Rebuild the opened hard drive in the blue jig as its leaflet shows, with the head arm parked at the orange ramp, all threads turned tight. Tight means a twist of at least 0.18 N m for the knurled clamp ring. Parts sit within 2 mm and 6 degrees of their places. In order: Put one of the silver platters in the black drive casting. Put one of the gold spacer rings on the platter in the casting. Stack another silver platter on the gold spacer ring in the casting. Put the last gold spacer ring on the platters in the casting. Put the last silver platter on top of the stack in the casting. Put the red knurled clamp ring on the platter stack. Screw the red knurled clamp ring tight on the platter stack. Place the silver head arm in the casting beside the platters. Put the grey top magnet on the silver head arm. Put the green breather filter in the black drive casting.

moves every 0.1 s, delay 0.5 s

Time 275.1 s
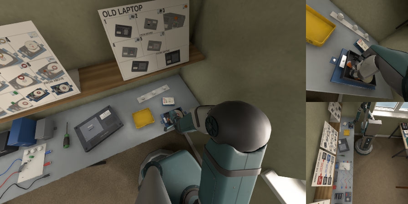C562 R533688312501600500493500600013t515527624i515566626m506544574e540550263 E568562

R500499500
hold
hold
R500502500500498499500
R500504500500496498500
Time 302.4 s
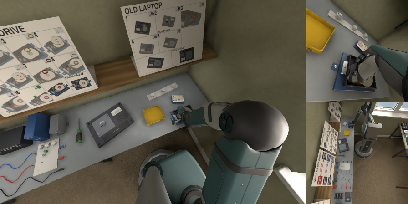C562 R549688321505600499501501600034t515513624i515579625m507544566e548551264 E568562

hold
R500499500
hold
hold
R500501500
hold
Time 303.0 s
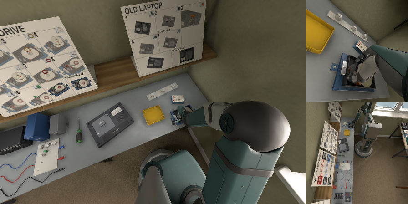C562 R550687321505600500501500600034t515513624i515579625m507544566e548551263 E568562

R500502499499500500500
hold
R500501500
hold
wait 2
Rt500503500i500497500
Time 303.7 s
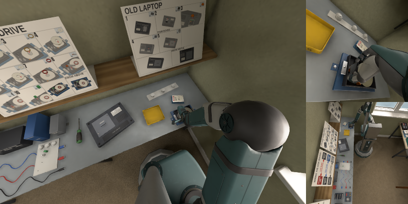C562 R549687321505600499501501600034t515513624i515579625m507544566e548551264 E568562

Rt500501500i500499500
Rt500498500i500502500
Rt500496500i500504500
Rt500496500i500504500
Ri500504500m500500503
Rt500499500m500500505
Rm500500506
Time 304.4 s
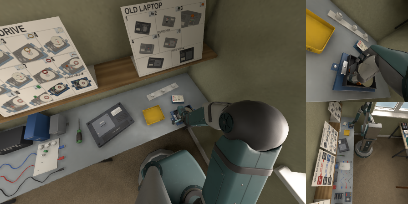C562 R549688321505600499501501600036t515512624i515580625m507544566e548551264 E568562

R500498499
R500495499m500500503
R500493500
R500491500
R500493500
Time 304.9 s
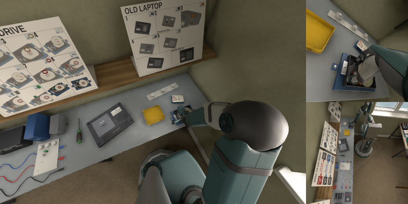C562 R549688321505600499501501600041t515508624i515585625m507544571e548551264 E568562

R500496500
hold
hold
R495499505500500501500t500506500i500493500
R488498511499499501500t500512500i500487500
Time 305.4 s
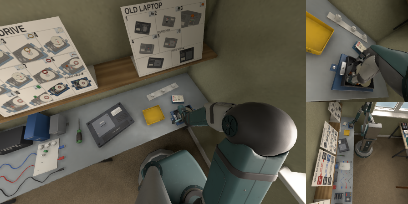C562 R549684321505600499501501600041t515508624i515585625m507544574e548549261 E568562

R479498520498497502500t500512500i500488500
R471498527498496502500t500510500i500488500
R467498531498496502500t500509500i500490500
R467500530498496502500t500509500i500495500
R473501523499497502500t500499500
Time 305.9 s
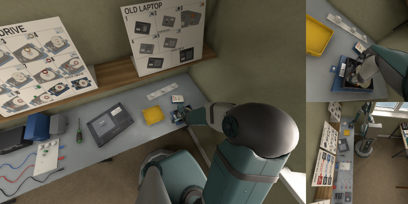C562 R547684323504600499500501600033t515513624i515578625m507544574e547549262 E568562

R481501515t501505499i501492498m500500499
R490500507t500503500i500498500m499500500
Rt501508498i501494498m500500499
R499500500500500500500t499501501i499502501m500500501
Rt500505499i500495499m500500499
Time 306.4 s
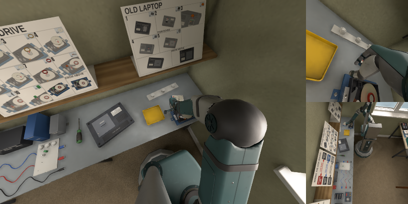C562 R531683338501600495493505600014t515525624i515566625m507544574e540554266 E568562

Rt499497501i499503501m500500501
Rt500499501
R501500500t500498501 B498500501
B493500500
B488500500
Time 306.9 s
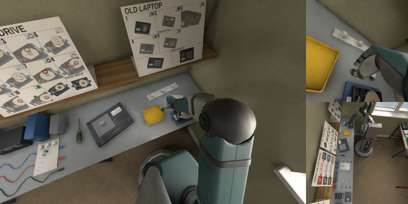C562 R530684339501600495492505600006t515531624i516561625m506543574e539554267 E568562

B482500499
B477500500
B472500499
B468500499
B463500499
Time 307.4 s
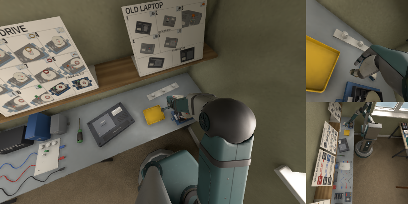C562 R530684339501600495492505600008t515530625i515563625m506544574e539555267 E568562

B458500499
B453500499
B450500499
B446500499
B442500498
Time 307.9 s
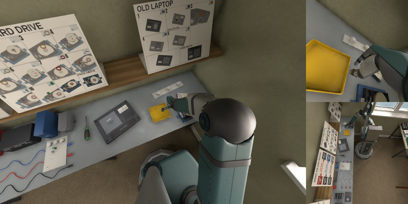C562 R530684339500600495492505600008t515530625i515563625m506544574e541555268 E568562

B438500498
B436500498
B433500498
B431500498
B428500499
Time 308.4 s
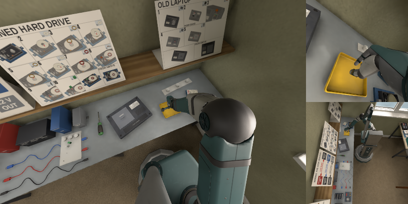C562 R530684339501600495492505600008t515530625i515563625m506544574e539555267 E568562

B426500499
B425500498
B424500498
B424500498
B423500498
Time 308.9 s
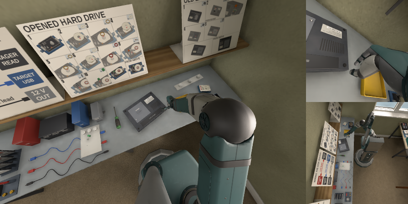C562 R530684339501600495492505600008t515530625i515563625m506544574e539555267 E568562

B423500498
B423500498
B424500498
B425500498
B427500498
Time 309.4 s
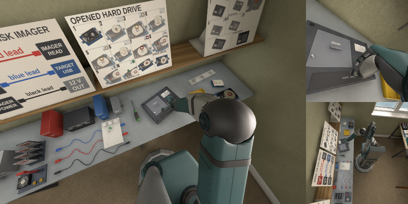C562 R530684339501600495492505600008t515530625i515563625m506544574e539555267 E568562

B428500498
B430500498
B433500498
B436500499
B438500499
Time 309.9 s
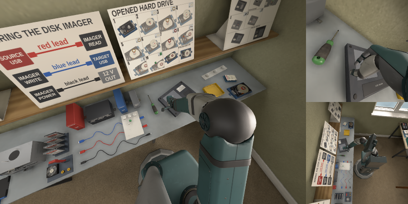C562 R530684339501600495492505600008t515530625i515563625m506544574e539555267 E568562

B442500499
B446500499
B450500499
B454500499
B458500499
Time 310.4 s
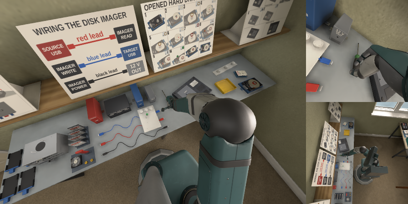C562 R530684339501600495492505600008t515530625i515563625m506544574e542555268 E568562

B463500499
B468500499
B472500499
B477500499
B482500499
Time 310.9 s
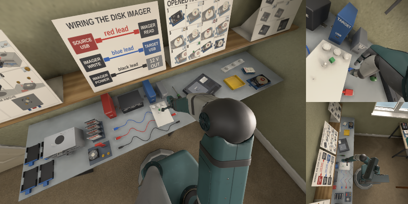C562 R530684339501600495492505600008t515530625i515563625m506544574e539555267 E568562

B488500500
B493500501
hold
hold
hold
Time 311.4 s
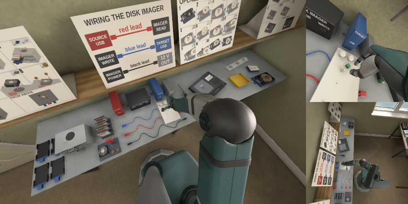C562 R530684339501600495492505600008t515530625i515563625m506544574e539555267 E568562

R501503502 B500500500
R501506504500499499500
R502511507500498499500
R502514509500498499500
R502515507500499499500
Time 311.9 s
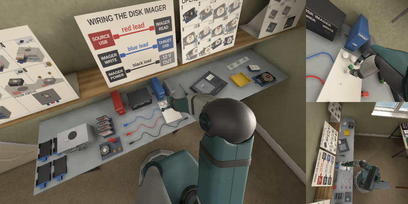C562 R530684339501600495492505600008t515530625i515563625m506544574e539555267 E568562

R501513505501499499500
R501509502
R500506500
R500502500500500500500
hold
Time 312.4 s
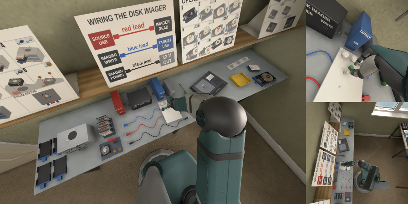C562 R531689342503600494490506599008t515530625i515563625m506544574e539560271 E568562

R500500500
hold
Rt500507499i501496500
hold
Rt500506500i500496500
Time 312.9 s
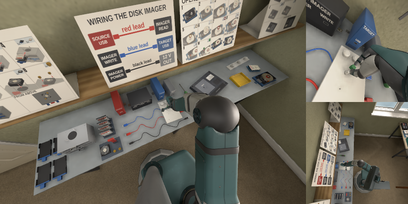C562 R531692343503600495490505599008t515530625i515563625m506544574e539562273 E568562

Rt500501500
Rt500501499i500497499m500500499
Rm500500497
Rt500504499i500496499
R500500500500497498500m500500497
R499500500500494496500
R499500499501490494500m500500498
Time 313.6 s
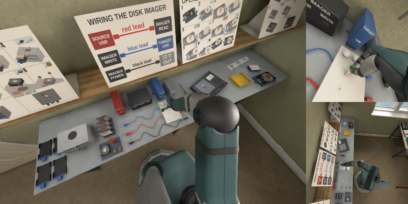C562 R531692343503600495490505599002t515535624i516560626m506544574e539562273 E568562

R498500499502487492500
R498501499503485490500
R498501499503484490500
R498501499503485490500
R498501499504486491500
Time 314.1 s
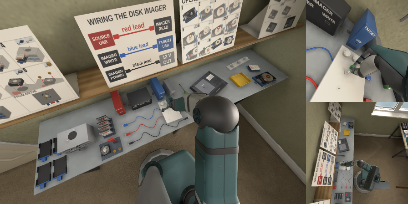C562 R531692343507600496484505599001t515535624i516559625m507544571e539562273 E568562

R499501499504489492500
R499501499502492495500
R499501499501496497500
hold
hold
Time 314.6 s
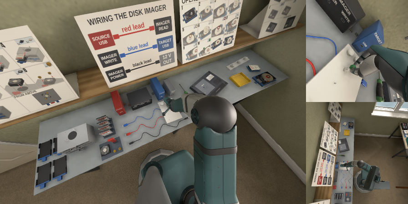C562 R530692343526596507457505590001t515535624i516559625m507544570e537562273 E568562

Rt501502499i501498499
Rt500501500i500499500
Rt500499500i500501500
Rt500497500i499503500
Rt500496500i499504500
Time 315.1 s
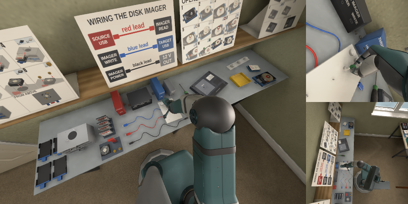C562 R530693343530595511450505587001t515535624i516559625m507544570e536562273 E568562

hold
Rt500497500i500502500m500500502
hold
Ri500501500m500500502
Rm500500502
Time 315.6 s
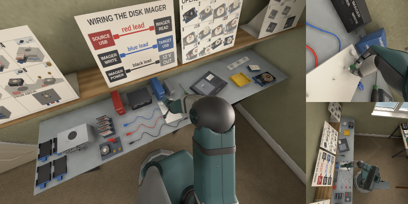C562 R530693343530595511450505587005t515533624i515562625m507544570e536562273 E568562

hold
R500499500501501501500m500500502
R500499500502503502500
R501499499504506505500
R501499499506509507500
R501499499506508507500
R501499499505506505500
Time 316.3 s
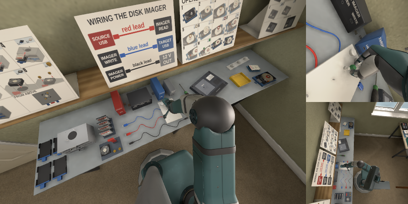C562 R530693343529595512451505587009t515530624i515564626m507544573e537562273 E568562

hold
R500500500501501501500
R500500500
hold
Rt500504500i500495500
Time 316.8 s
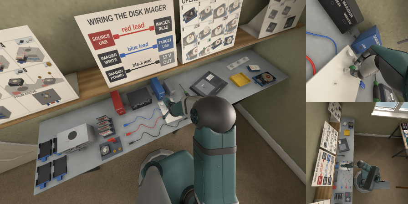C562 R530692343521596517461492592009t515530624i515564626m507544574e537562273 E568562

hold
Rt501504500i501494500
Rt501504500i501494500
Rt500504500i500494500
Rt500501500i500497499
Rt500502499i500496498m500500498
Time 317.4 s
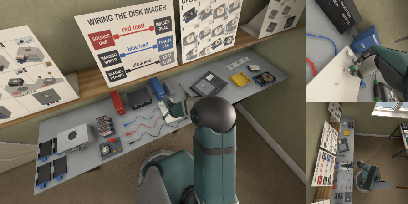C562 R530692343520596517462491592005t515532624i515561626m507544574e537562273 E568562

Ri501497498m500500497
Rm500500497
R500500500500499499500m500500497
R500500499
R499500499501498499500
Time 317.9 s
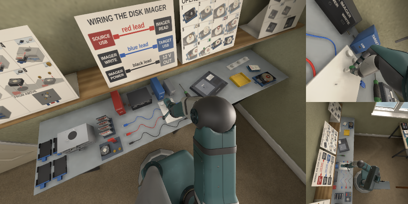C562 R530692343520596517462491592002t515533625i516557626m507544573e537562273 E568562

R499500499501498498500
hold
hold
R500500500499502501500
R501501500499504503500
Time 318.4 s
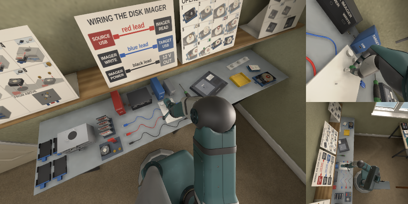C562 R530692343521596518461491592002t515533624i516557625m507544569e537562273 E568562

R501501500498506505500
R501500500498508507500
R501500500498507506500
R501501500499505504500
R501500500499503502500
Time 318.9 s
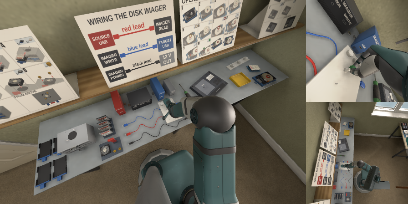C562 R530692343521596517462491592002t515534624i516557625m507544569e537562273 E568562

hold
R500500500
Rt502503499
R500500500t502504499
R500497500m500500499
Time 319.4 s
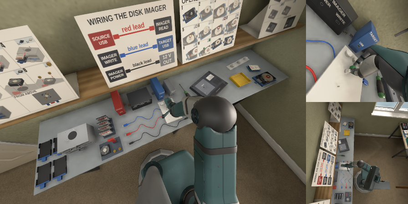C562 R530692343514598513473491596002t515534624i516558625m507544569e538562273 E568562

R500492500i500496499
R500486500m500500498
R500481498t500504499
R500480491500500500500
R499481483
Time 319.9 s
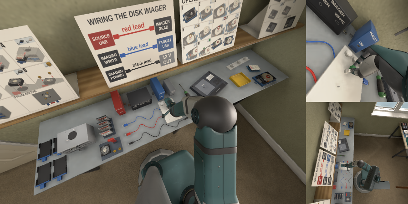C562 R530692343514598513473492596002t516534624i516558625m507544569e538562273 E568562

R498485472500499500500
R498489464
R499494467500499500500
R499496477499499500500
R499498488
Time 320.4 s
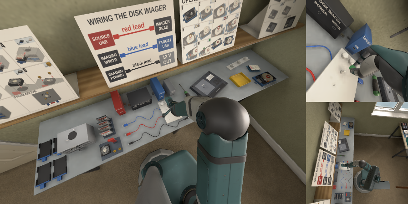C562 R530683339513598513472491596002t516534624i516557625m507544567e538554267 E568562

hold
hold
hold
B501500500
B504500500
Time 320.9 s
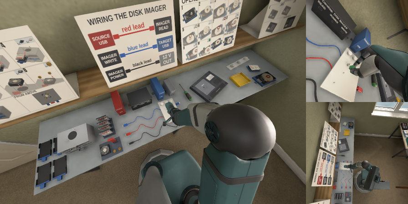C562 R530680325513598513471492595002t516534624i516557625m507544567e538548260 E568562

B509500500
B514500500
B519500500
B523500500
B528500501
B533500501
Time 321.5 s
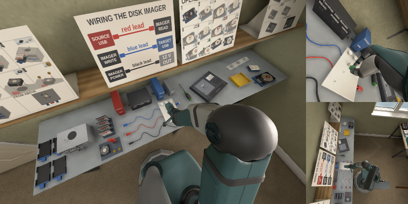C562 R530680325513598512471492595002t516534624i516557625m507544567e537548260 E568562

B538500501
B541500501
B545500501
B549500501
Rt499504499 B553500501
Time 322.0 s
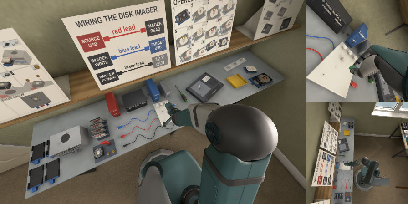C562 R530680325513598512471492595002t516534624i516557625m507544567e538548260 E568562

B557500501
B560500501
B563500501
B565500501
B568500501
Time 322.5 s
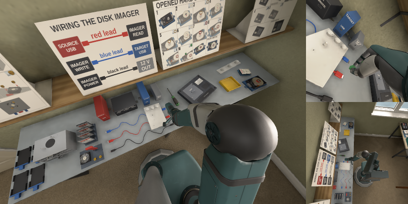C562 R530680325513598512471492595002t516534624i516557625m507544567e538548260 E568562

B571500501
B573500501
B574500501
B575500501
B576500501
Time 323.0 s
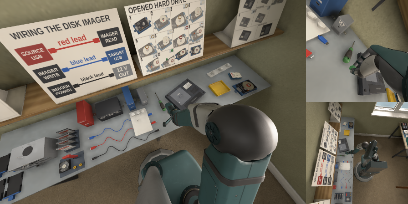C562 R530680325513598512471492595002t515534624i516557625m507544567e535548259 E568562

R500500500 B577500501
B578500501
B577500501
B577500502
B577500502
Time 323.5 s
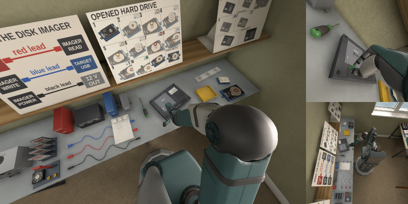C562 R530680325513598512471492595002t515534624i516557625m507544567e538548260 E568562

B577500502
B575500501
B573500501
B571500501
B570500501
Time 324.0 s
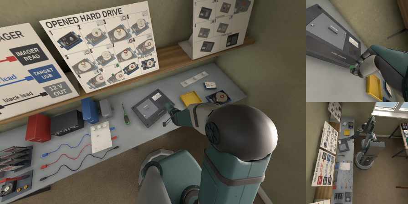C562 R530680325513598512471492595002t515534624i516557625m507544567e538548260 E568562

B568500501
B565500501
B562500501
B559500501
B556500501
